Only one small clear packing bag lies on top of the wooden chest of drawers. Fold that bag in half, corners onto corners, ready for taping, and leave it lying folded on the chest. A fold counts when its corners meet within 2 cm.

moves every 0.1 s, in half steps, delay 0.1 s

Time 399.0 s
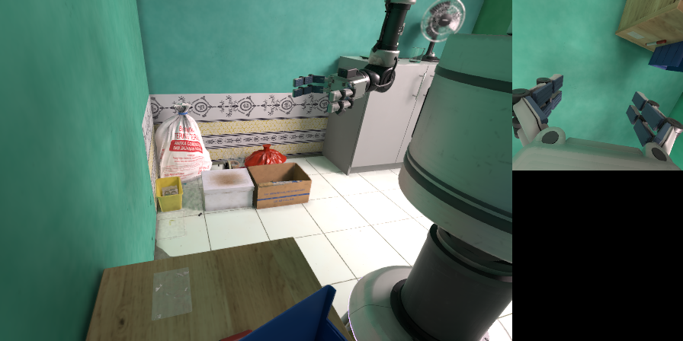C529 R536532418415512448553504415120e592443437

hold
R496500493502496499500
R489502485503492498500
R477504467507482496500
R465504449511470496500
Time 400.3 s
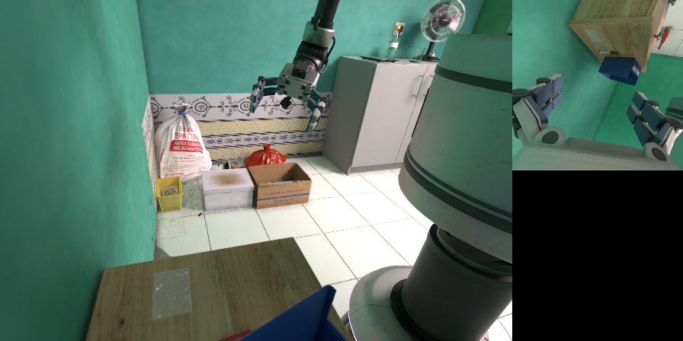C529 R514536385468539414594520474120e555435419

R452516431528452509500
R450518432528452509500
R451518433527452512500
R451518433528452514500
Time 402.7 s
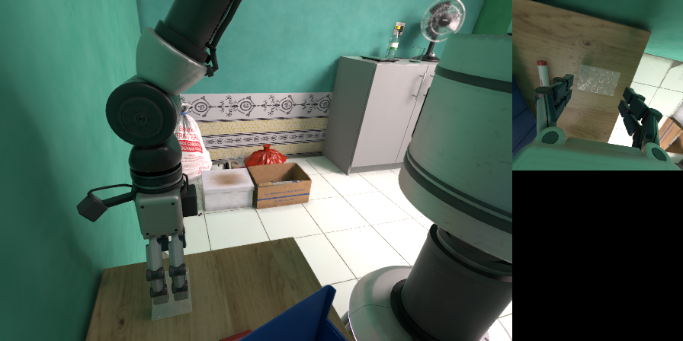C529 R469582326501600500474500597093e519453335

hold
hold
R500502500500502500487
R497508499
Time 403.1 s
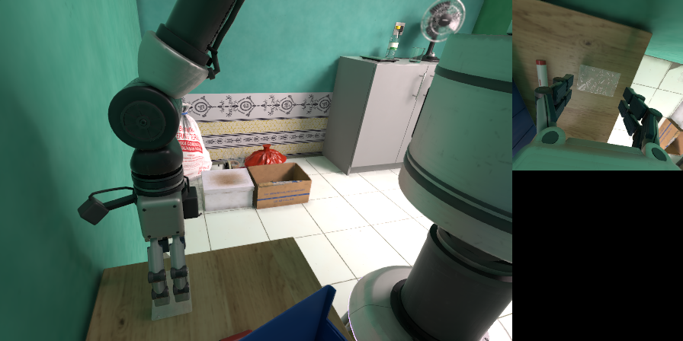C529 R469583325500600500473500596093e519454334

R496518497500500500500
R495530496500498500500
R495540496500496500500
R496536497
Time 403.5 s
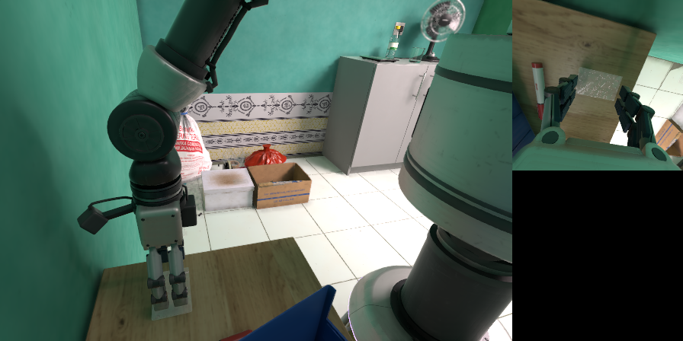C529 R469587325500600500473500596080e519458334

R497528499
R500518500
R502516499
R500508500
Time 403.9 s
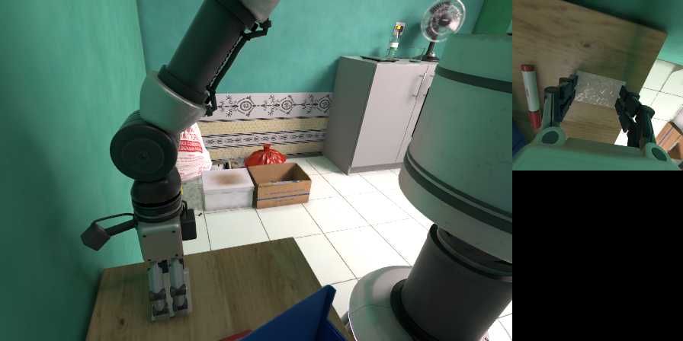C529 R468593325500600500472500596080e520465334

hold
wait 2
R503504501500500500495
R503502501500500500490
R505500502
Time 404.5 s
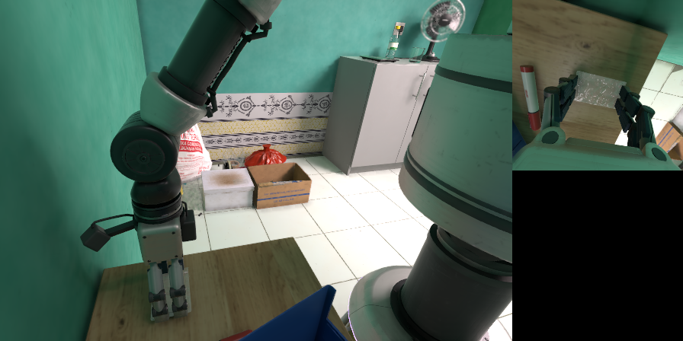C529 R468593325500600500472500596080e520466334

R505500502500500500490
R504502503500500500490
R504502503500500500490
R505502502499500498490
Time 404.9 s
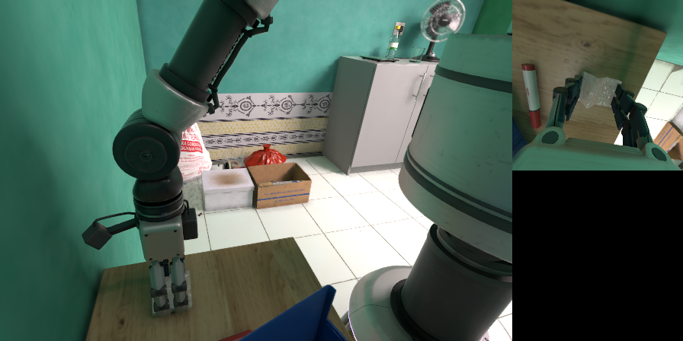C529 R469592325500600500472500596058e520464334

R505502502499500498490
R505502502500500500490
R505504502500500500490
hold
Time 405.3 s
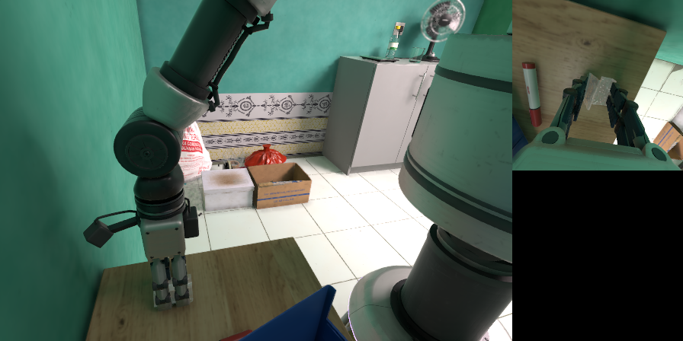C529 R469591325500600500472500596045e520463334

R505502502499502498490
R505504502500502500490
R505504502500500500490
R506504499500500500492
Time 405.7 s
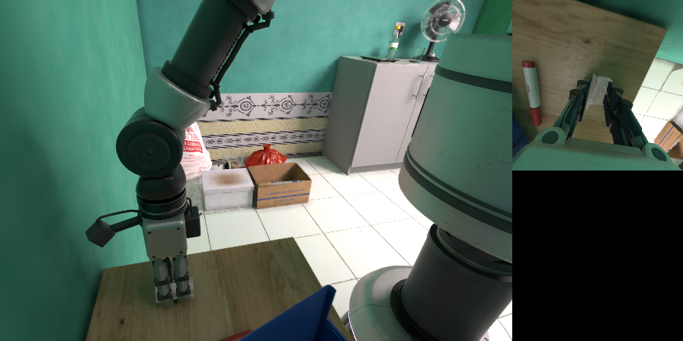C529 R470591325500600500473500596025e520462334

R504504500499500498490
R504504500
R504504503500500500492
hold
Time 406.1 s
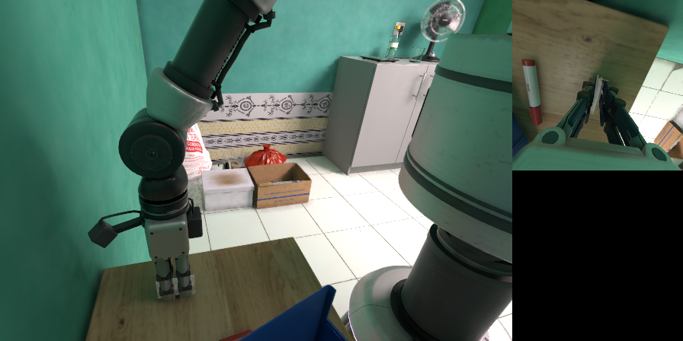C529 R471592325500600500472500596014e520462334

R504502500
R503498501496502497500
R503496501490506494500
R504492503481510490500
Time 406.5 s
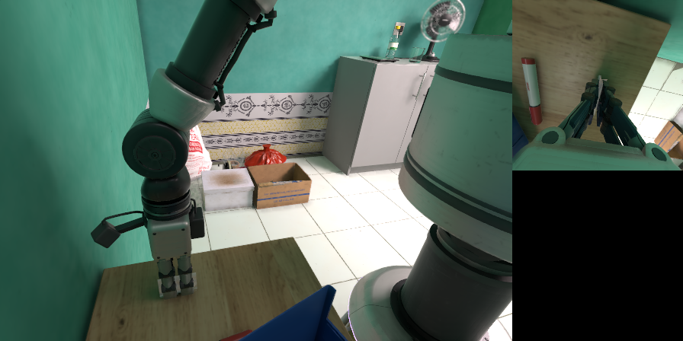C529 R471592326501600498474502596005e519462335

R506490503474514487500
R507488505470516487500
R508492507466516489500
R509494509465516490500
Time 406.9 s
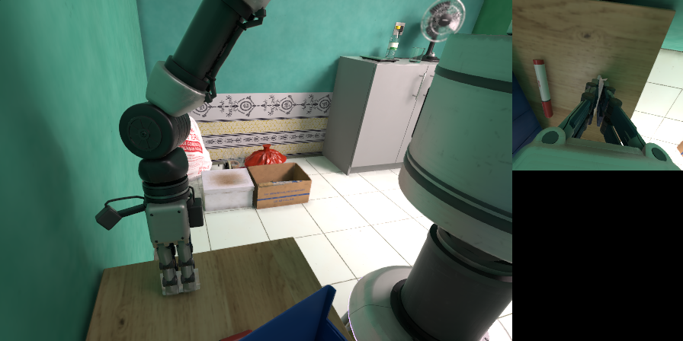C529 R473590326508598483482518597005e519463342

R512496509466516492500
R511498508467516493500
R511498508466516496500
R509500509467518498500
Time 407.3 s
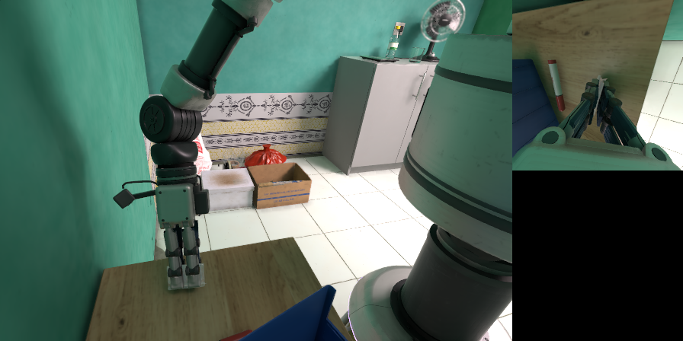C529 R475589328510589456497544590005e519468355

R509500509466518501500
R508502507467518502500
R508504507468520504500
R507504508469520506500
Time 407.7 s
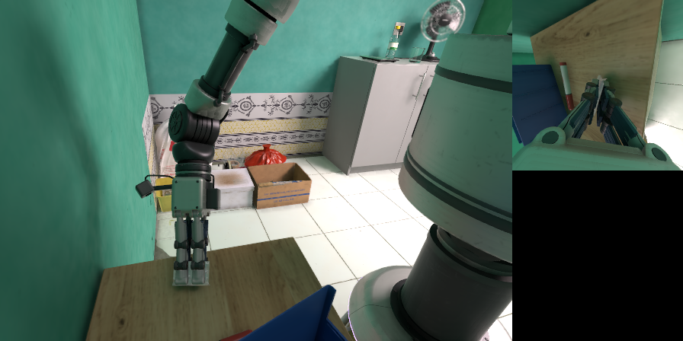C529 R477589329504578438506562578005e521472362

R506506506470520508500
R503506505472520511500
R502506503473520513500
R501504502478516510500
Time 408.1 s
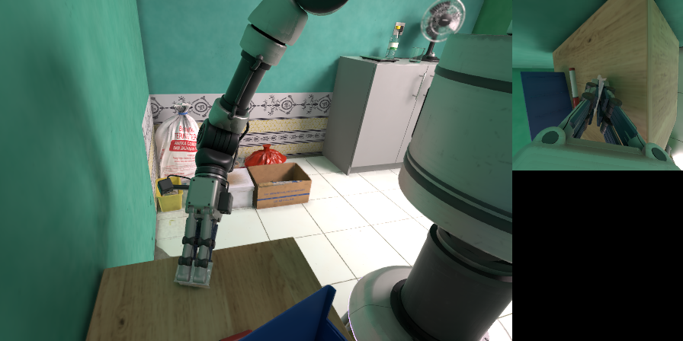C529 R477590330490563423512578562005e524479370

R500504500486512508510
R498498501
R503494501498502501519
R499490503
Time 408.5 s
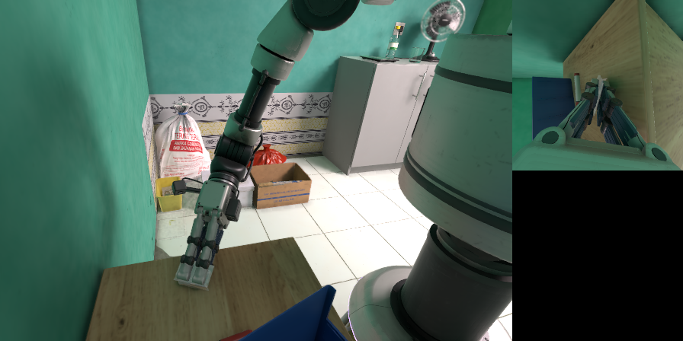C529 R477590331479553418512585552012e526483373

R502490503499500498515
R504492511
R507494521
R507496528
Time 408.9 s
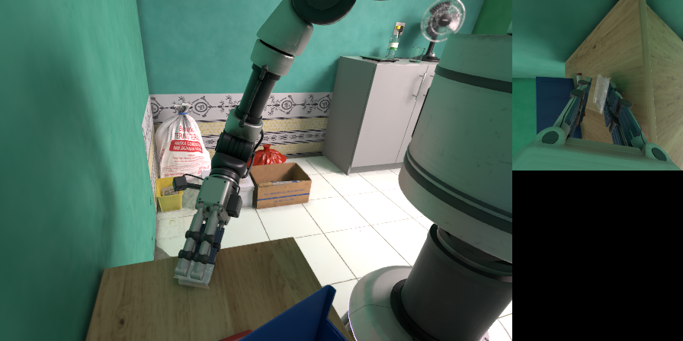C529 R478589332480553418513585551030e526481374

R508496530
R508496530
R506490527502500499500
R504488516508496493500
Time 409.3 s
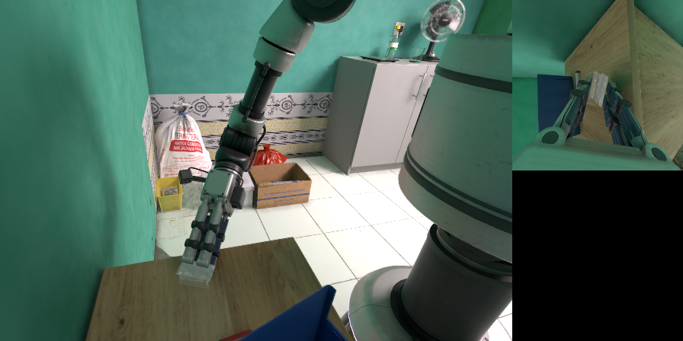C529 R479587338479553418513585551030e527479379

R502488508516494484492
R501488502523492480500
R503488501529492477483
R502488499531492478500
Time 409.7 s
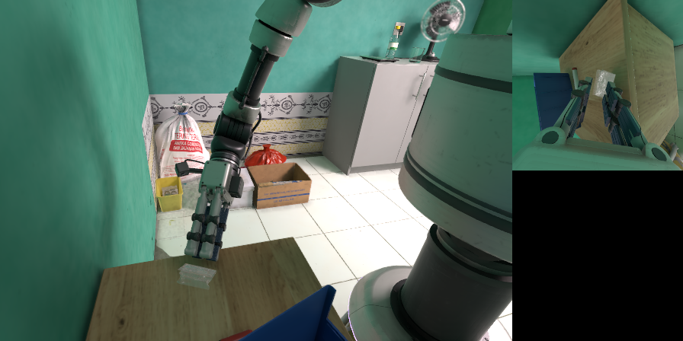C529 R480585340487562423518578560025e525473377

R499488498535494481482
R500490496537494484500
R498492492538494486500
R498494492537494488500
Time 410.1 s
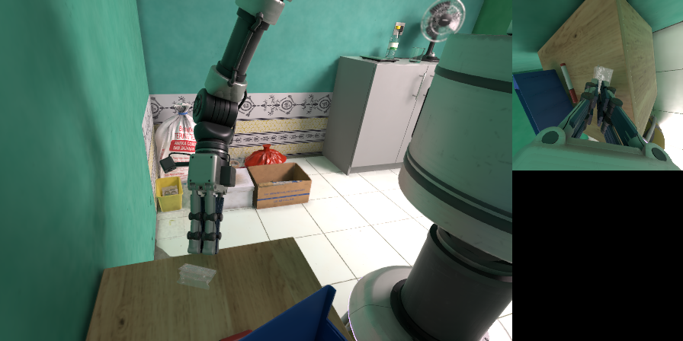C529 R480583340500580440525559577003e521461369

R497496490539496492500
R499498489539496496500
R498500488539498501500
R496502489540500505500
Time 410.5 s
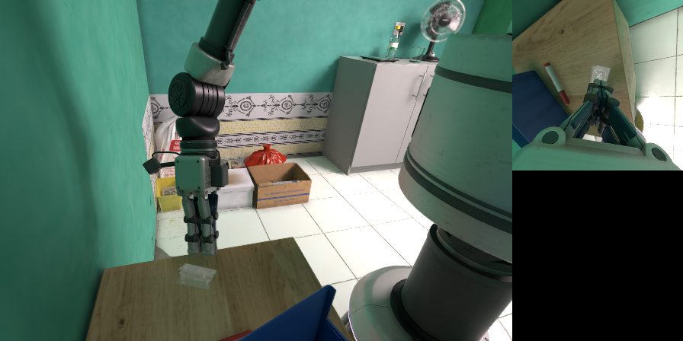C529 R480582338506594467524531592000e518451354

R496502489537500509500
R497504490529502511500
R496504493519502510500
hold
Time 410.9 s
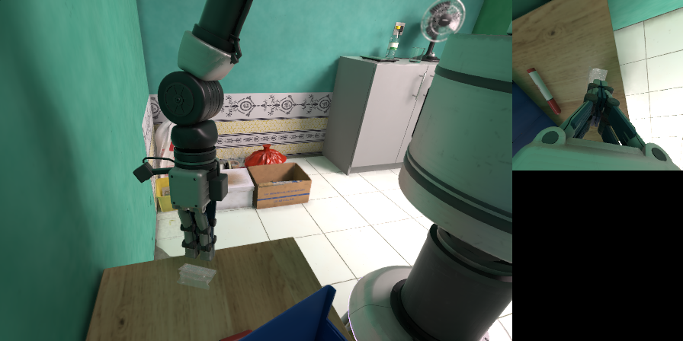C529 R479582336501599488524512596000e518447346

R499502498504500503500
hold
hold
R499512507
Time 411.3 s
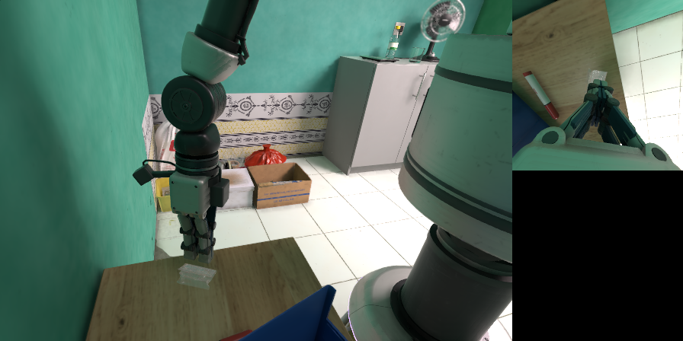C529 R479583335498600492524508597000e518446343

R500524512
R499530507
R498526497
R499524494
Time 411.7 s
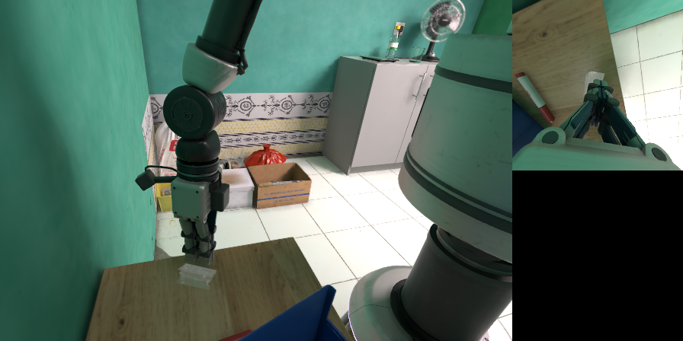C529 R478587337498600492524508597000e518451344

R500522496
R499518498
R500514500500500500510
R498506497
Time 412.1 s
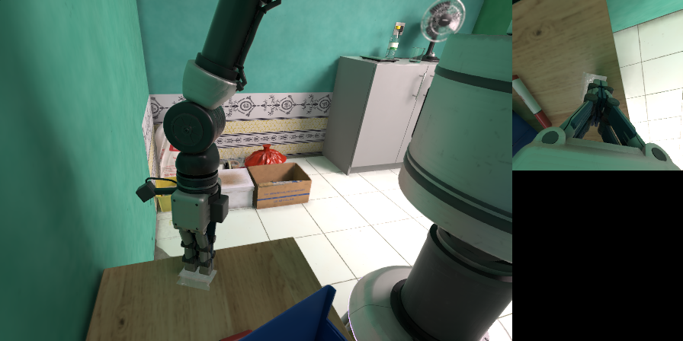C529 R478591336498600492524508597000e518455344

R499502494500500500519
R499500489
R499500489500500500521
R500502488503500498500
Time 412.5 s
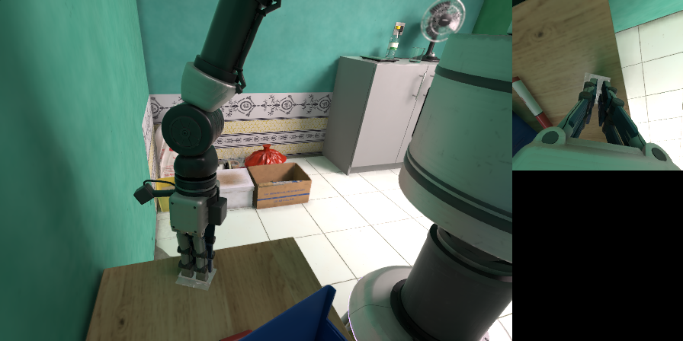C529 R477591334498600492524508597019e518455342

R500504488507500496500
R500506491510500497500
R500506496512500498500
R501506497
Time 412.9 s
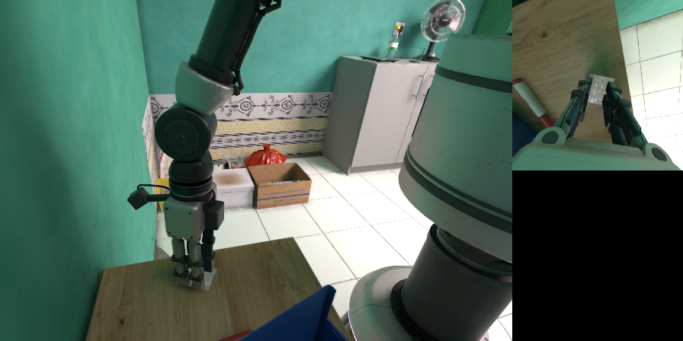C529 R477591333499600496524504597028e518456340

hold
hold
R502496499
R502486499500500500512
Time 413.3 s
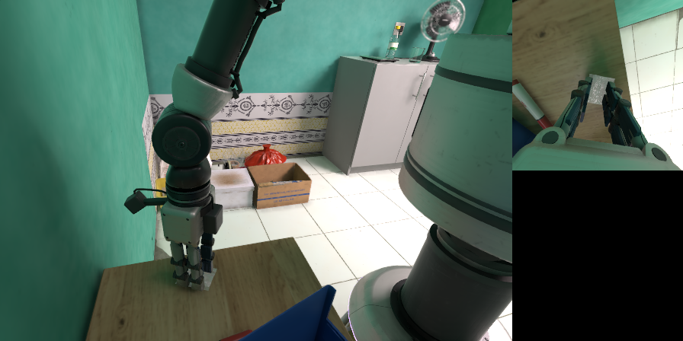C529 R477591332500600500524500597028e519456338

R500474500499500507500
R501462502497500515525
R507446501496500525500
R514434501494500535527
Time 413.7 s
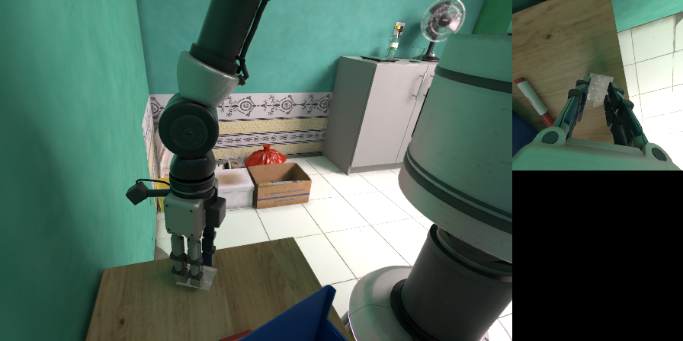C529 R477587332495600499524502597038e519450338

R524428502495500540500
R535428506495500537522
R542434506495500532500
R544446505496500530517
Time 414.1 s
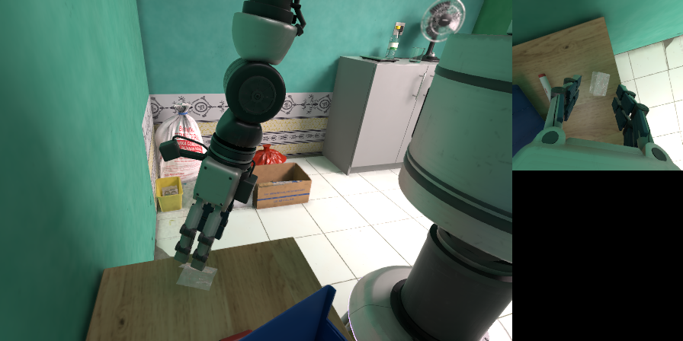C529 R482572333469595496522512597073e521432338

R534464504498500522500
R524478502498500513500
R510490501
R505498502
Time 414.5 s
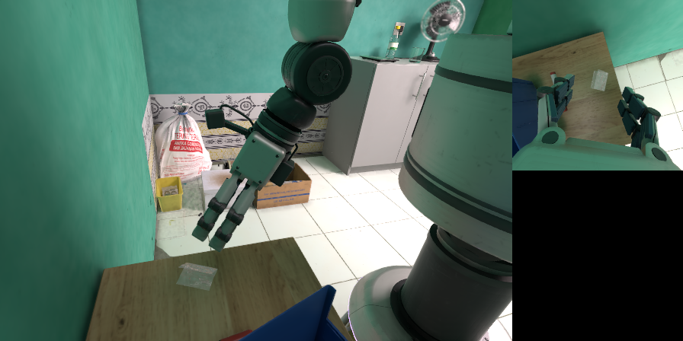C529 R489563334454588494520517597090e523425338

hold
hold
R489510501502500495487
R478520505505500488474
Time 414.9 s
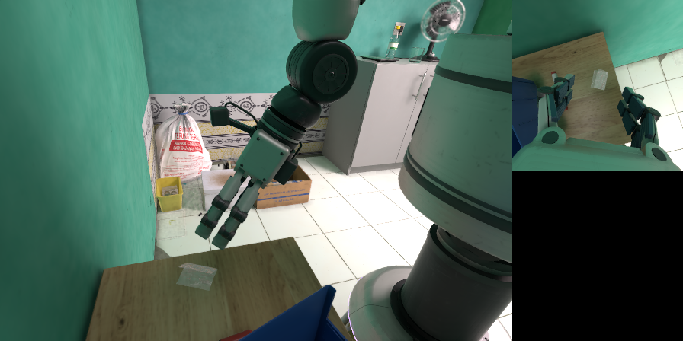C529 R489564334455589494520517596090e523425339

R470528508506500483500
R470532508505498481466
R473532506504498479500
R475534505503498477469
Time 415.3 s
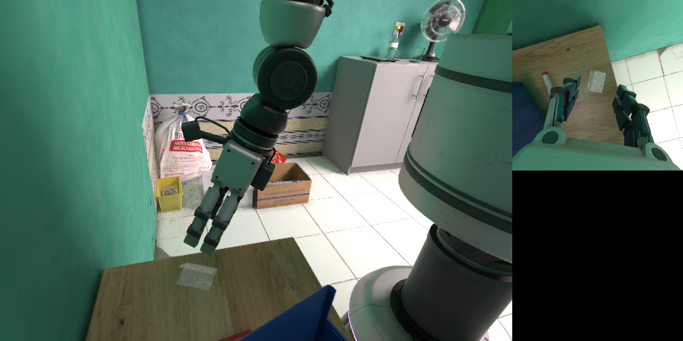C529 R484569335465594497521511597066e522428339

R479534503502498476500
R482534505501498477474
R486534503501498477500
R490534503501498477500
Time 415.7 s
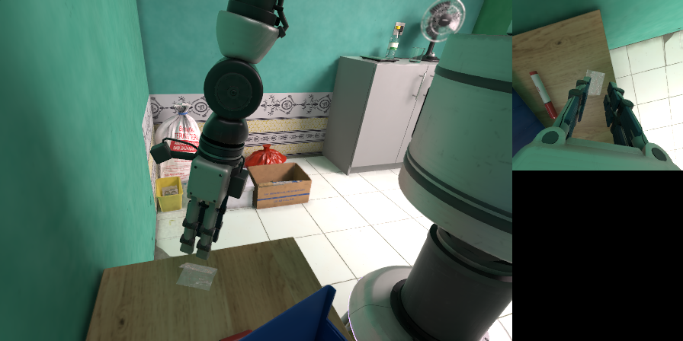C529 R479577336484599498521506598026e520437341

R494536501498498476500
R498536501496498477500
R499534498498498485500
R500530496
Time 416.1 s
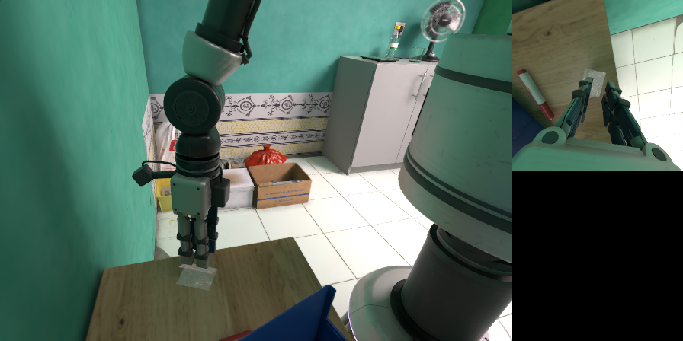C529 R479584336499600497520504598026e518446342

R501524493500500500500
R498522492
R496520493
R499518494
